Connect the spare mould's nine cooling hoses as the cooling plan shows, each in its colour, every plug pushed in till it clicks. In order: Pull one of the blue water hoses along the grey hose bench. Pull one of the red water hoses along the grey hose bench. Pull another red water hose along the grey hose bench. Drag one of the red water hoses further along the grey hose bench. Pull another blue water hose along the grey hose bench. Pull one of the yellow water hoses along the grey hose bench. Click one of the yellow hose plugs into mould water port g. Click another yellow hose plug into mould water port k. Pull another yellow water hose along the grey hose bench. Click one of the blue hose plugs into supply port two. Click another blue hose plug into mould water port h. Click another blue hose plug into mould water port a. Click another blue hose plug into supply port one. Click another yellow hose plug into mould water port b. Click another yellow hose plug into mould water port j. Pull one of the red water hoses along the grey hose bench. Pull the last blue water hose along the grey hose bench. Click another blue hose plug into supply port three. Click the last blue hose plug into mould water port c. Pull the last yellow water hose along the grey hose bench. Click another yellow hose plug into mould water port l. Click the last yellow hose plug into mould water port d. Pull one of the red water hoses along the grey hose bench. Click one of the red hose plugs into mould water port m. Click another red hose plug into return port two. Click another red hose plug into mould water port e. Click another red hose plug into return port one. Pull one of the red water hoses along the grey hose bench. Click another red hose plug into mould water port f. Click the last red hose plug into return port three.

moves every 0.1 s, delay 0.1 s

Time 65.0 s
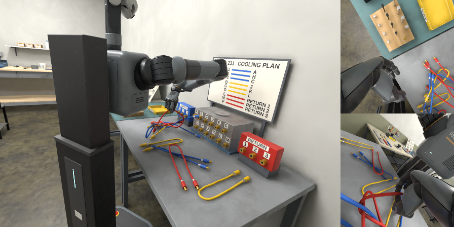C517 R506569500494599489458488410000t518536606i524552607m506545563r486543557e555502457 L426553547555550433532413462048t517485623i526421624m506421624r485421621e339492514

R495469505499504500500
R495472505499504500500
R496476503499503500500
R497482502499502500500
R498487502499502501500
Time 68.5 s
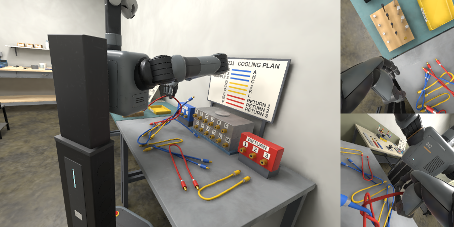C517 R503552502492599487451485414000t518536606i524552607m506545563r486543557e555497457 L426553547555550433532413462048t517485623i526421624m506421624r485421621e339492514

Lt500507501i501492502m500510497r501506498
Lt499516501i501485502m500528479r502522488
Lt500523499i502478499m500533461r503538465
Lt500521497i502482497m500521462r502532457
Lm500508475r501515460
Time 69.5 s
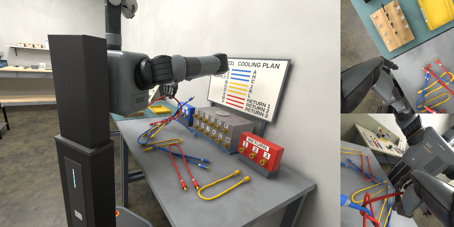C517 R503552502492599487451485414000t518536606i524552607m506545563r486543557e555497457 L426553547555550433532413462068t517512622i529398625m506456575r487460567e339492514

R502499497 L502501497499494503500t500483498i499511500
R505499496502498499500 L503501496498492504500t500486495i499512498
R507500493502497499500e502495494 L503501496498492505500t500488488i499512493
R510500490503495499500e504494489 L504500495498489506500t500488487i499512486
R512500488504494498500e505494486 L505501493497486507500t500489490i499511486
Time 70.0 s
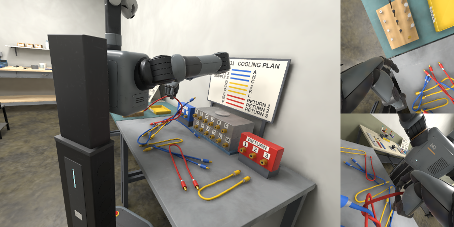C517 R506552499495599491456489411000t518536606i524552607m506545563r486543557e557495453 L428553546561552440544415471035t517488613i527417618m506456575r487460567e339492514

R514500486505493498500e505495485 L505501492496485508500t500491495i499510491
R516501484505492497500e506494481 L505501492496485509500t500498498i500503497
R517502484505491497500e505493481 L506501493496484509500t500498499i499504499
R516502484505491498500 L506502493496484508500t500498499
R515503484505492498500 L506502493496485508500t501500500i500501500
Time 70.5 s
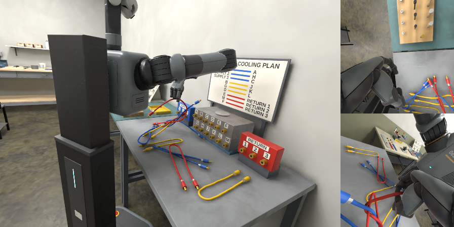C517 R515554492499600500470500405000t518536606i524552607m506545563r486543557e560492443 L432554543568558456563422494022t517480607i526427609m506456575r487460567e340492516

R515504483505492497500 L506501493496485509500t500499500i500502500
R515505483505492498500 L506501493496484509500t501494499i500507498m500501497r500500498
R515506483505491499500 L506501493496484508500t500501500i500501500m500501500r500500499
R514507483505491498500 L506501492496485508500t500501500r500500501
R513507483505492498500 L506501492496485509500m500500501r500500501
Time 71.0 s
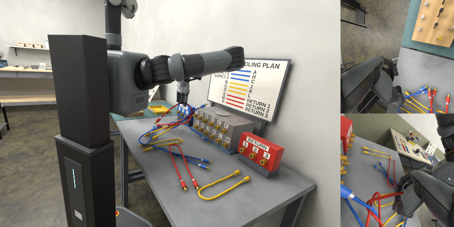C517 R524557483501599511486511402000t518536606i524552607m506545563r486543557e563490430 L436555539569566471572434521019t518479607i526430608m506457575r487460566e343494520

R512507484505492499500 L507501493496484509500
R511507485504493499500 L507501493497484508500
R509506487503494499500 L507501493497485508500
R507505490503495500500 L507501493496485509500
R505503494502497500500 L506502493496484509500
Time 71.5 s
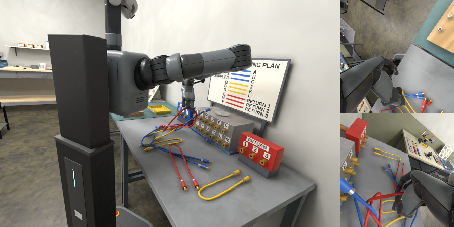C517 R530561477500598519499519402000t518536606i524552607m506545563r486543557e563490418 L439556536564576486572449547020t517479607i526429609m506457575r487460567e347497525

R503501496501498499500 L507502494496484508500e508500507
R501500498 L507501494496484508500
L507501493496484508500
L507501493496485508500
L507501493496485509500
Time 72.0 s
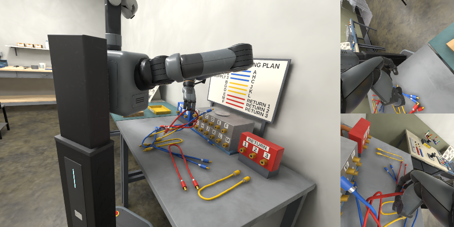C517 R531562476500598520501520402000t518536606i524552607m506545563r486543557e563490417 L443558533554584497560464571020t517479607i526429609m506457575r487460567e352498529

L507502493496484509500
L508502494496484508500
L508501494496484508500
L508501493496485508500
L508502493496485508500
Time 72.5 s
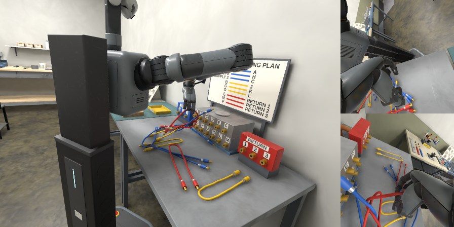C517 R531562476500598520500520402000t518536606i524552607m506545563r486543557e563490417 L447559530539592504540479589020t517479607i526429609m506457575r487460567e358500534

L508503493496484508500
L508503493496484507500
L509503493496484507500
L509503492497484508500
L509504493497484507500
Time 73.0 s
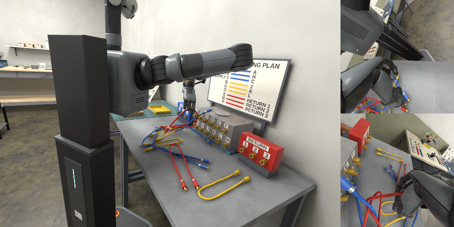C517 R531562476500598520500520402000t518536606i524552607m506545563r486543557e563490417 L452561526522597506513490599020t517479607i526429609m506457575r487460567e364502537

L510505493496484507500
L510505492496484507500
L510505491496484506500
L511506491496483506500
L512508490497483506500
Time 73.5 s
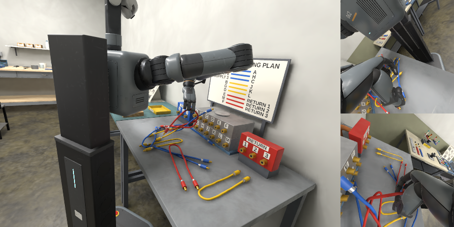C517 R531562476500598520500520402000t518536606i524552607m506545563r486543557e563490417 L457564522508600503482498598020t517479607i526429609m506457575r487460567e368504539

L513509490497483505500e506501503
L515511489497483504500
L516514487498482503500
L518518484499482501500
R500499500501500500500 L521519483500482500500
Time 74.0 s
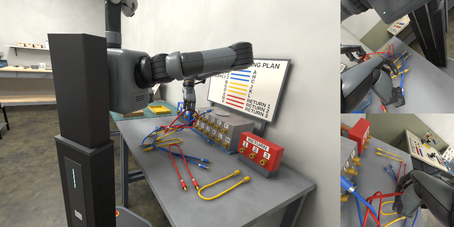C517 R531562476500598520500520402000t518536606i524552607m506545563r486543557e563488417 L466571516500600500451500587020t517479607i526429609m506457575r487460567e373507541

L522520482500482499500
L521520482500483499500
L516516486500487499500
L511510491500491499500
L506505495500495499500
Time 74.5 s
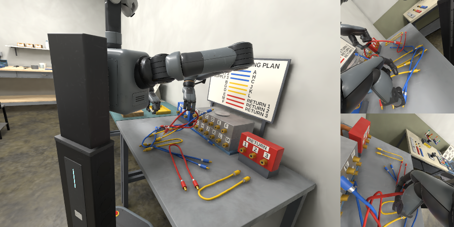C517 R531562476500598520500520402000t518536606i524552607m506545563r486543557e563488417 L476581508500600499429500570020t517479607i526429609m506457575r487460567e379510542

hold
hold
hold
L507502498501503500500t500499500i500501500
L515504495501506500500t500498500i500502500
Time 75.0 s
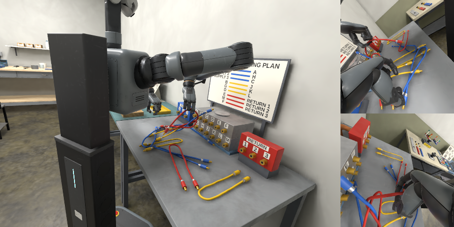C517 R531562476500598520500520402000t518536606i524552607m506545563r486543557e563488417 L478581507500600500429500570020t517479607i526429609m506457575r487460567e381511543

L524506493500508500500t500499500i500501500
L531507491500510500500
L534508490500511500500
L533509490500511500500
R500499499 L530512491500510500500
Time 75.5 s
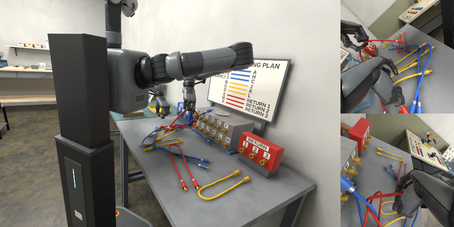C517 R531562476500598520500520402000t518536606i524552607m506545563r486543557e563488417 L494586504499600499443500582018t518478607i526430609m506457575r487460567e401518543

L526515492500508499500
L518520494501505499500
L512523496501503499500
L507524498
L504523498
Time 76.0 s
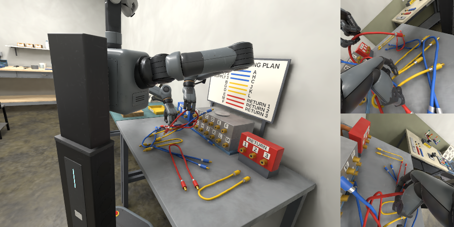C517 R531562476500598520500520402000t518536606i524552607m506545563r486543557e563488417 L504597501500600500452500587018t518478607i526430609m506457575r487460567e414526540

L502519499
L500516500
L500513500
L499511500
L499506500
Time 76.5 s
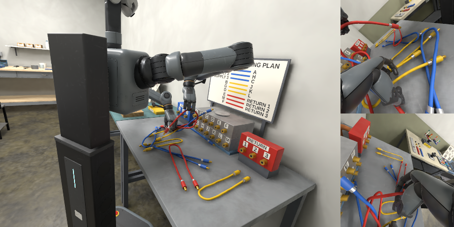C517 R531562476500598520500520402000t518536606i524552607m506545563r486543557e563488417 L505606501500600500451500587018t518478607i526430609m506457575r487460567e415530538

hold
hold
L500500500
Lt500499500i500502500
Lt500496500i500505500
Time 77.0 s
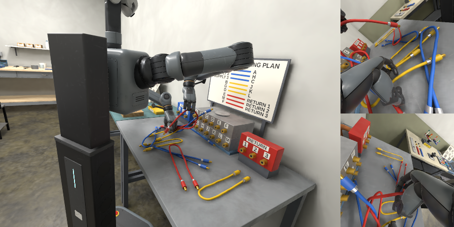C517 R531562476500598520500520402000t518536606i524552607m506545563r486543557e563488417 L505606501500600500451500587018t518478607i526430609m506457575r487460567e415531538

hold
Lt500496500i500505500
Li500505500
Lt500498500i500505500
Lt500498500i500505500
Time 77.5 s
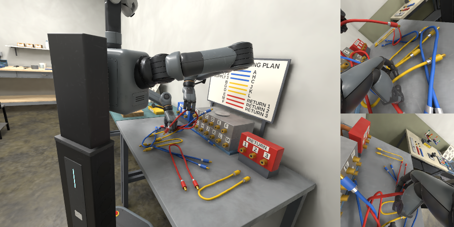C517 R531562476500598520500520402000t518536606i524552607m506545563r486543557e563488417 L505606501500600500451500587009t518473607i525438609m506457575r487460567e415531538

Lt500497500i500505500
Lt500496500i500505500
Li500505500
Lt500497500i500505500
Lt500497500i500505500
